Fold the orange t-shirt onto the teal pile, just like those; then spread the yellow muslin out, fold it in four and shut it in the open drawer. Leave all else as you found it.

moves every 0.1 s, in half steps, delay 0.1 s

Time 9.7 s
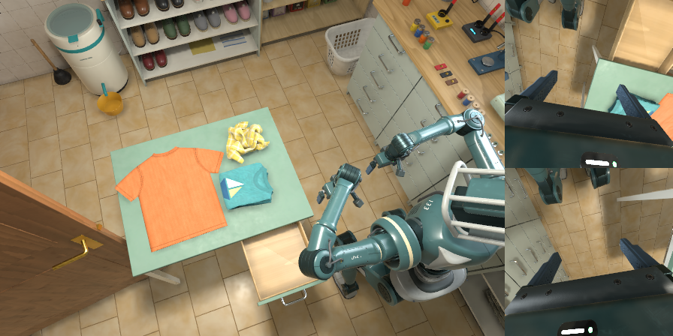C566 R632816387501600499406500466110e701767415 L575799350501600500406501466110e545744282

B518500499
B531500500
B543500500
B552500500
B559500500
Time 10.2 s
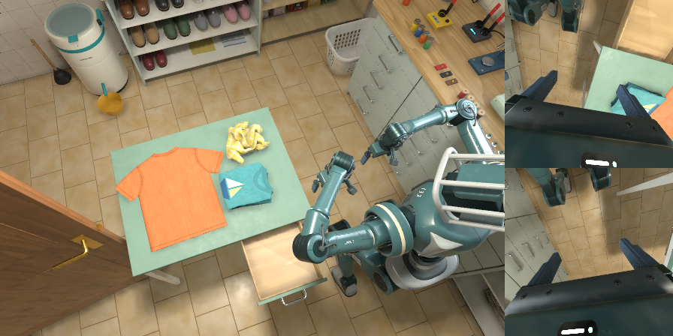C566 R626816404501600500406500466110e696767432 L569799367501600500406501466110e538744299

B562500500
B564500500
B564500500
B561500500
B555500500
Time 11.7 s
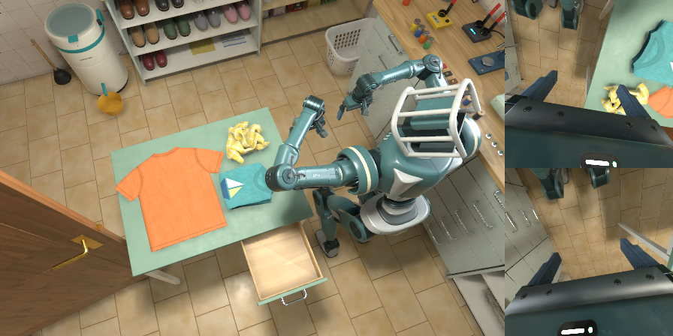C566 R608816453501600499406500466110e678767481 L551799416501600500406501466110e521744347

hold
B503500500
B510500500
B518500500
B525499500
B532499499
B538499499
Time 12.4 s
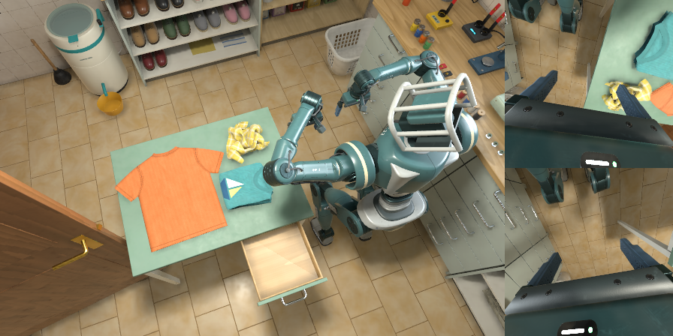C566 R606816461501600499406500466110e675767491 L548799424501600500406501466110e517744358

B544499499
B549499500
B555499500
B560499499
B563499499
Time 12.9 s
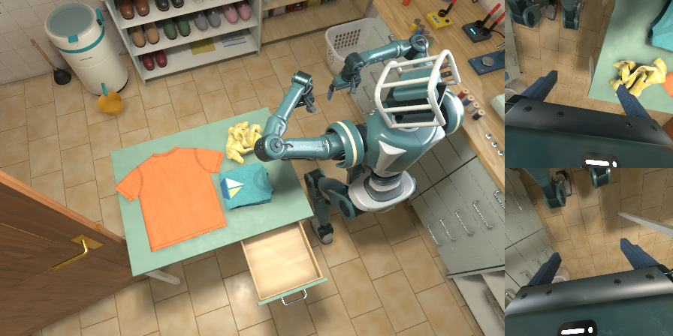C566 R597816486501600499406500466110e666767517 L540799449501600500406501466110e509744384

B567499499
B569498499
B572498499
B572498499
B571499499
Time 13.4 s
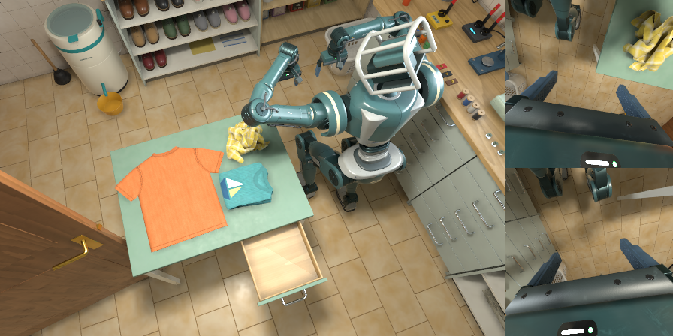C566 R586816522501600499406500466110e655767552 L529799485501600500406501466110e497744420

B572499499
B572499499
B570498499
B567498499
B563499499
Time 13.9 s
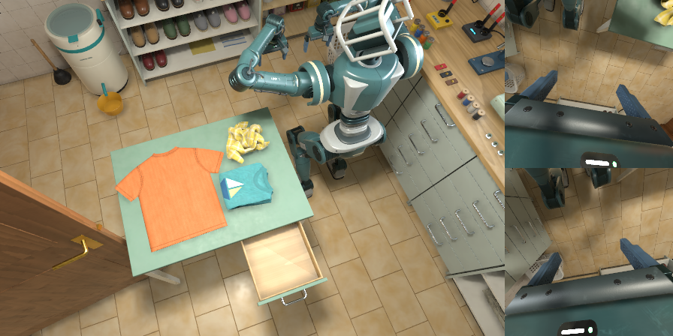C566 R574816558501600499406500467110e643767589 L517799522501600500406501467110e485744457

B558499499
B554499500
B550499500
B544499499
B537499499
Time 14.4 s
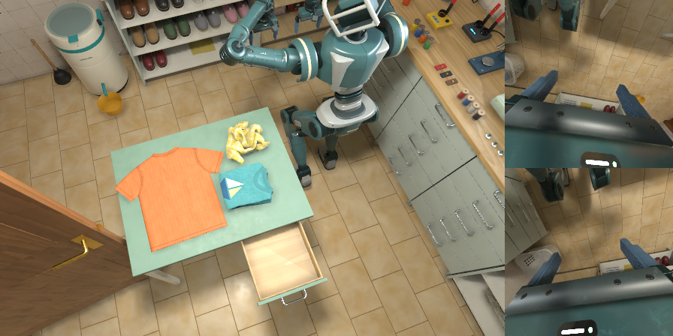C566 R565816587501600499406500467110e634767616 L507799551501600499406501467110e475744484

B531499500
B524500500
B518500500
B510500500
B504500500
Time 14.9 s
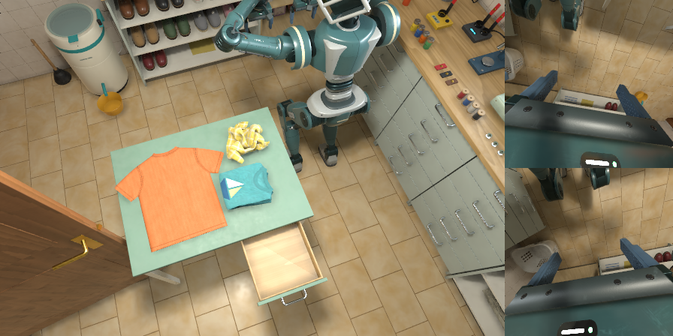C566 R561816600501600499406500467110e631767627 L503799564501600500406501467110e472744496

B503500504
B506500511
B512500518
B517500525
B521500532
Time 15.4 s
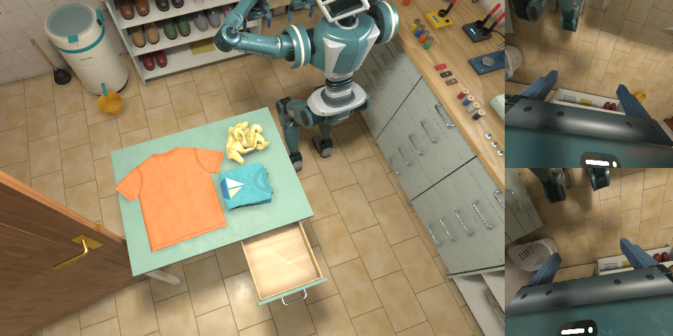C566 R557816602501600499407500464110e624767633 L500799564501600500407501463110e472744494

B524501538
B528501544
B532502550
B535502555
B539502561
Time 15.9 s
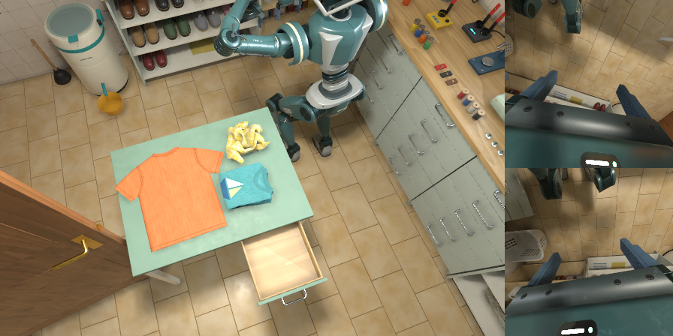C566 R538816608501600499414500449110e598767650 L489799561501600500414501449110e472744487

B542502566
B544503569
B547503573
B549503576
B551504580
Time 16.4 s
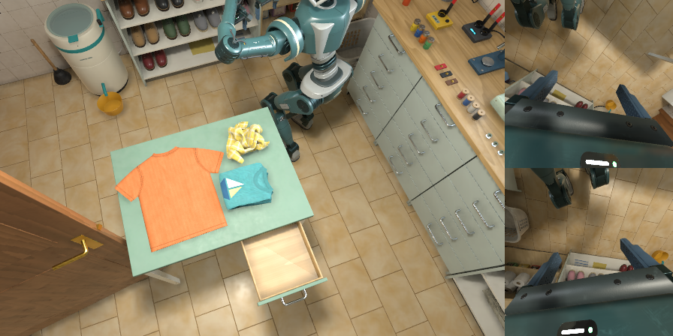C566 R508816611501600500430500429110e553767668 L472799553501600500430501429110e474744477

B551504581
B553504584
B554504585
B553504584
B554505585
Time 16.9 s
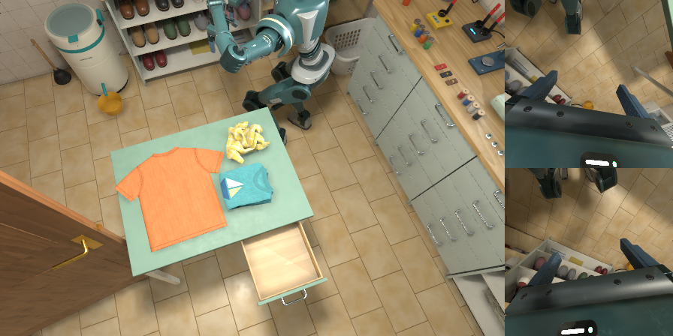C566 R471816604501600500455500411110e496767672 L455799538501600501455501411110e481744466

B553505584
B553504584
B551503581
B550503578
B548504575
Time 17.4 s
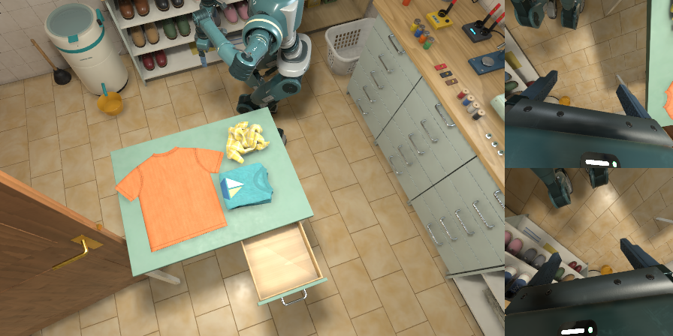C566 R438816586501600500485500401110e442767658 L443799518501600501485501401110e490744458

B546504573
B544503569
B541502564
B538502560
B534502554
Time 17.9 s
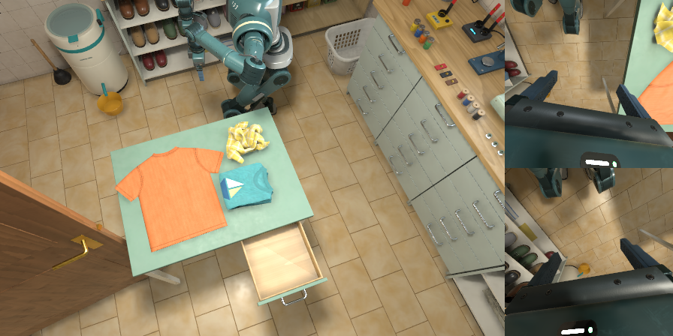C566 R416816563501600500512500401110e402767635 L439799499500600501512501401110e499744453

B531501549
B528501544
B524501538
B520500531
B515500524
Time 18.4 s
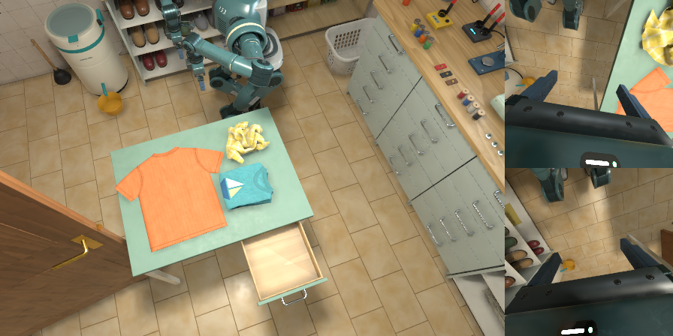C566 R405816546501600501528500404110e381767616 L438799487500600501528501404110e506744452

B511500517
B507500510
B503500505
B505500507
B512499515
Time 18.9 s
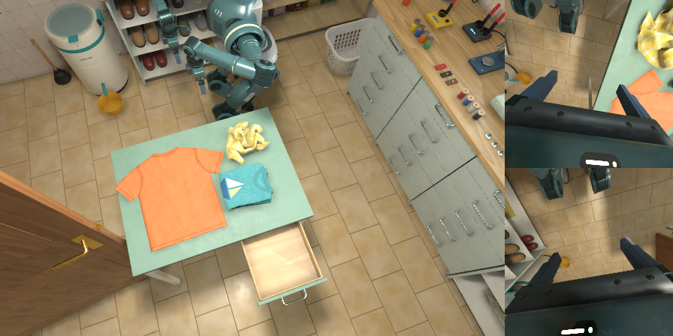C566 R403816541501600501533500405110e376767610 L439799483500600501533501406110e507744452

B522498526
B531498537
B539498547
B545499555
B550499562
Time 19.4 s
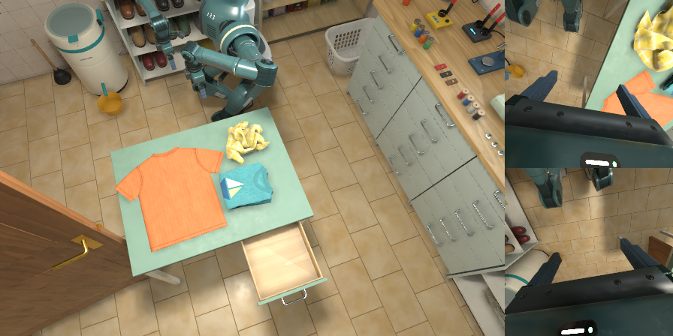C566 R394816527501600501545500410110e356767589 L437799474500600501545501411110e509744451

B556499569
B560498573
B563499578
B564499579
B565499580
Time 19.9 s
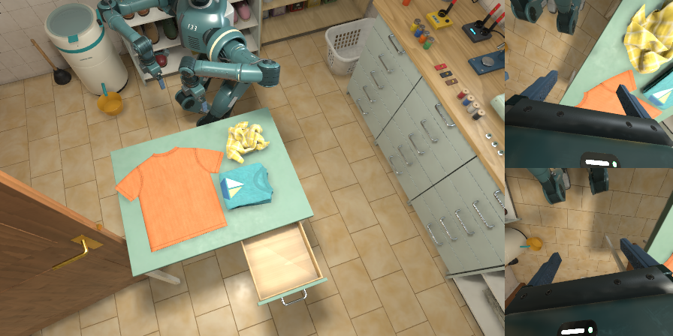C566 R381816493500600501567500426110e327767541 L437799454500600501567501426110e513744452

B563499578
B562500577
B560499573
B554499566
B549499561
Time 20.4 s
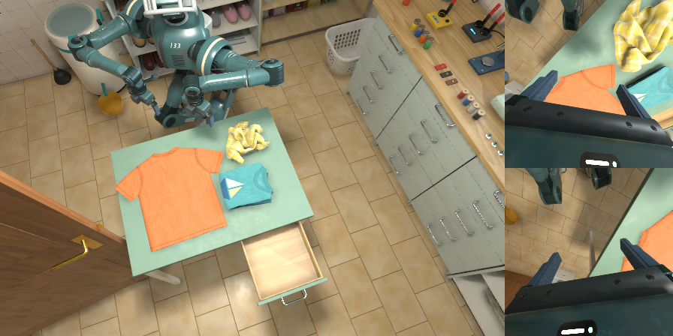C566 R379816455500600501585500448110e313767487 L443799433500600501585501448110e516744453

B542499553
B536498545
B529498536
B521498525
B511499514
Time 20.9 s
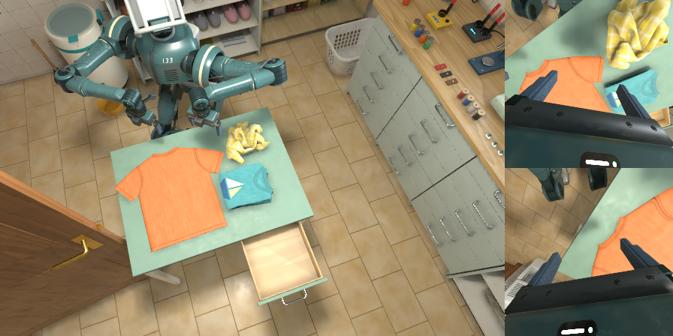C566 R383816433500600501593500463110e312767457 L450799422499600501593501463110e518744454

hold
B500500501
B501500501
B503500503
B504500504
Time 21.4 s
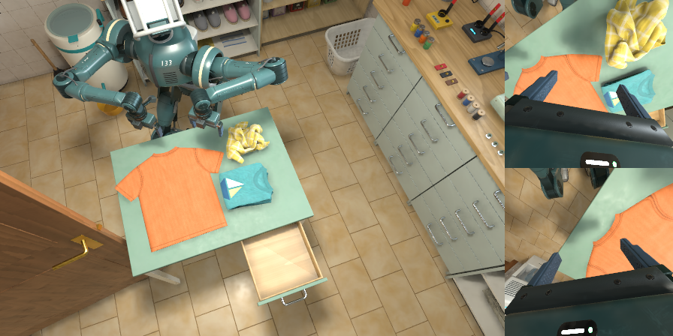C566 R383816431500600501594500465110e312767454 L451799422499600501594501465110e518744454

B505499506
B506499507
B507499508
B507500508
B507500509
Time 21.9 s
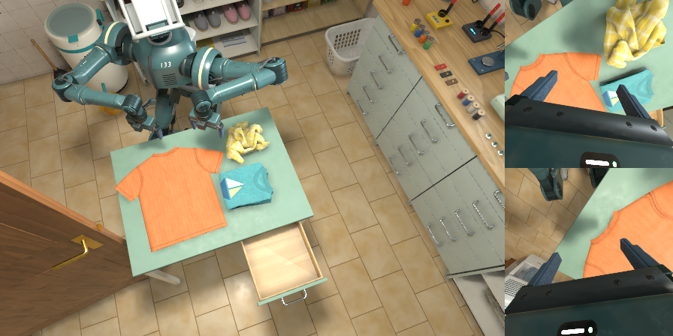C566 R384816428500600501595500467110e312767449 L452799420499600501595501467110e518744454

B508499510
B509499511
B510499512
B510500512
B510499512
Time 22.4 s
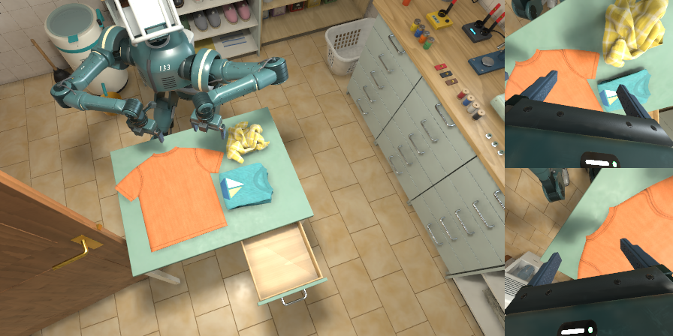C566 R386816422500600501596500471110e313767441 L453799418499600501596501471110e519744455

B510499513
B510499513
B511500513
B511499513
B511499514
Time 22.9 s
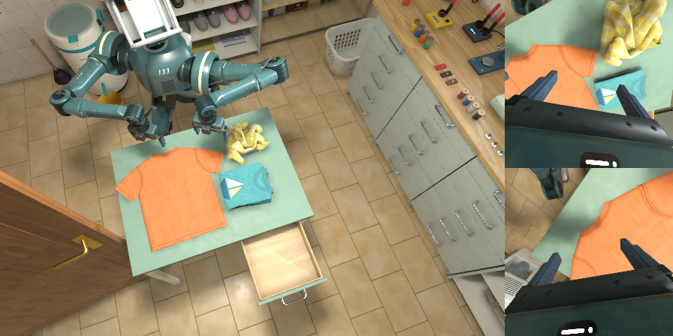C566 R388816416500600501597500476110e315767431 L456799415499600501597501476110e519744455

B511499514
B510499513
B510499512
B510500512
B510500512
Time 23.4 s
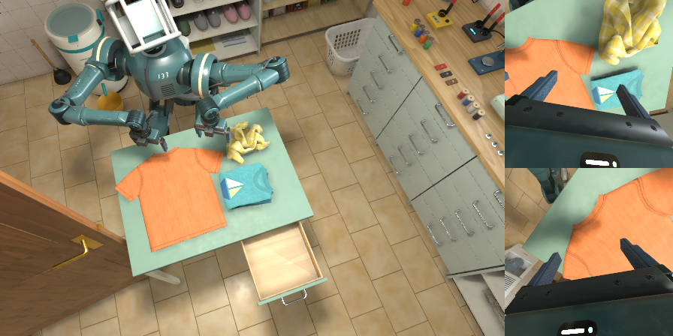C566 R390816411500600501598500481110e317767422 L458799413499600501598501481110e520744456

B509499511
B508499510
B507499509
B507500508
B506500507
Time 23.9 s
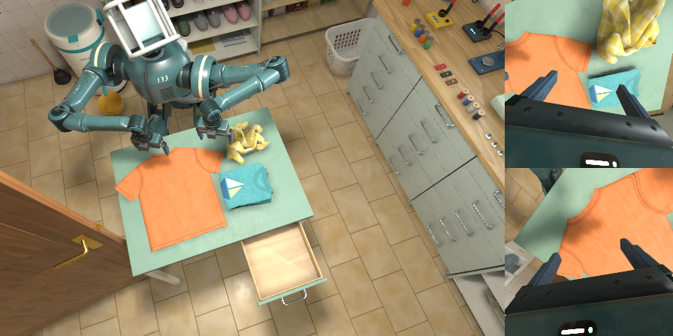C566 R393816406500600501599500485110e318767415 L460799411499600501599501485110e520744456

B505500507
B504499506
B504499505
B503500503
B502500502
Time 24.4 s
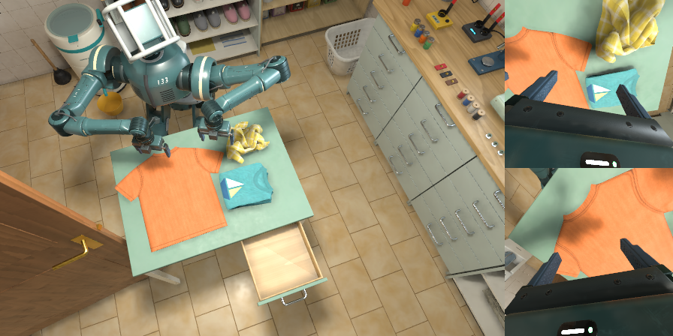C566 R394816403500600501599500487110e319767411 L462799410499600501599501487110e520744456

hold
hold
hold
hold
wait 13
R487500491500496500495
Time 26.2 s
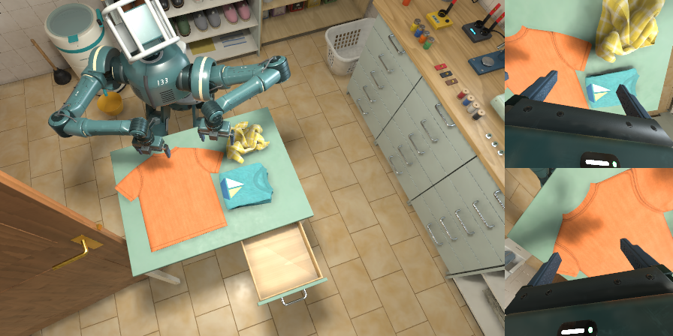C566 R394816403500600501599500487110e319767410 L462799409499600501599501487110e520744456

R471502481500490500489
R461502476500488500500
R457504474500486500492
R453506469500484500500
R449508468500482500491
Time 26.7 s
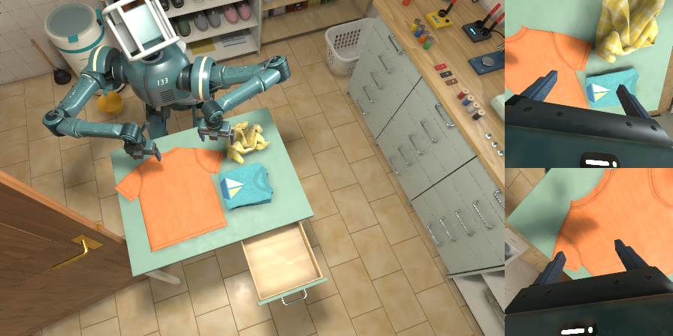C566 R384817397500600501600500499091e311769413 L462799409499600501599501487110e520744456

R447510467500482500500
R448514465497482501491
R448516465497480501500
R450516466500480500490
R452520467500482500500
